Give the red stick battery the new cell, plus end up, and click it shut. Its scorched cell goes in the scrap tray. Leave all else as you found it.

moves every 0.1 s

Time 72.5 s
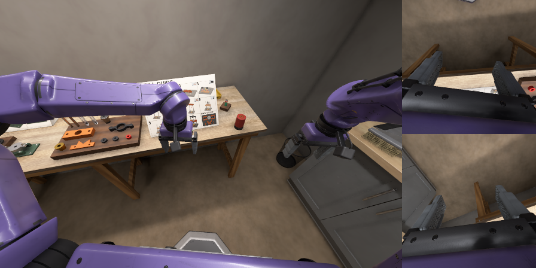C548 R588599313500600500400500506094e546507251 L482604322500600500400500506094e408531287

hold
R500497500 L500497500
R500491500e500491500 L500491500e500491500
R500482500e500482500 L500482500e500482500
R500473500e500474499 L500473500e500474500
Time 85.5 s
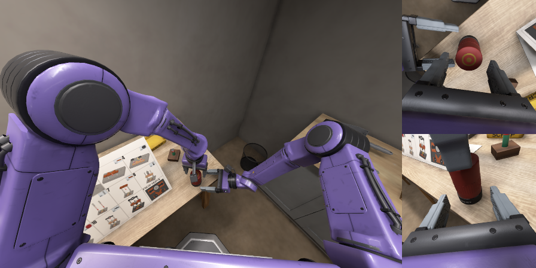C548 R502663317408534517518500598076e582565301 L495648319500600499402500518072e465523284

R472510505e482514506 L500528500e506518515
R474509505e484513505 L501525500e506517513
R482506503e489509503 L500518499e504512509
Re494505501 Le501506505
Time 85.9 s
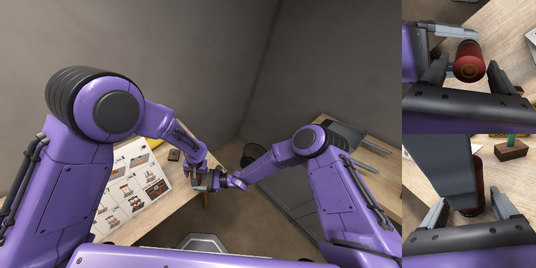C548 R493666319408534517518500598076e576570302 L495656319500600499402500518072e466528289

hold
R500500500500500500460 L500500500501500500460
R500500500500500500460 L500499500501500500460
R500500500500500500460 L500500500500500500460
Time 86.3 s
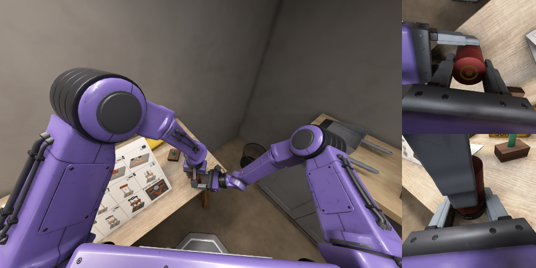C548 R493666319408534517518500598055e576570303 L495657319500600500402500518053e466529289

R500500500500500500490 L500500500500500500490
R500500500500500500490 L500500500500500500490
R500500500500500500490 L500500500500500500490
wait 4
L500496500
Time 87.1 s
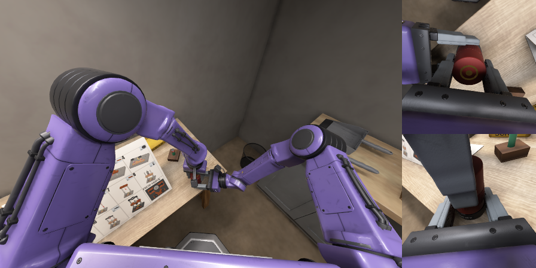C548 R493666319408534517518500598055e576570302 L495657319500600500402500518053e466529289

L500493500
L500489501
L501486500
L500479500
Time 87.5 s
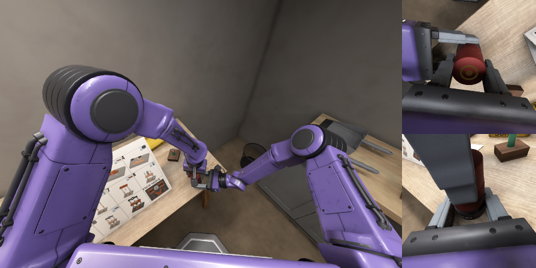C548 R493666319408534517518500598055e576570302 L495654319500600500402500518053e465527288

L500476499
L500472500
L500472499
L500479500
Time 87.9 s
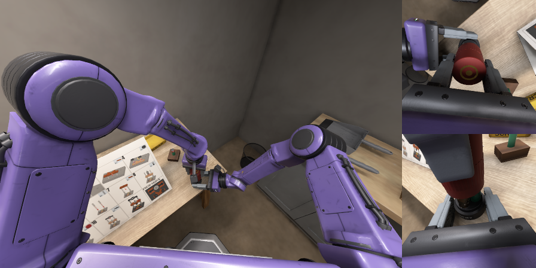C548 R493666319408534517518500598055e576570302 L495646319500600500402500518053e462522284

hold
hold
hold
hold
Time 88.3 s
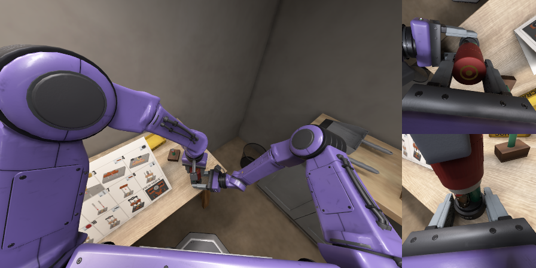C548 R493666319408534517518500598055e576570302 L495643319500600500402500518053e461520283

L499488501
R500500500500500500528 L498477505
L495475521
L490484539
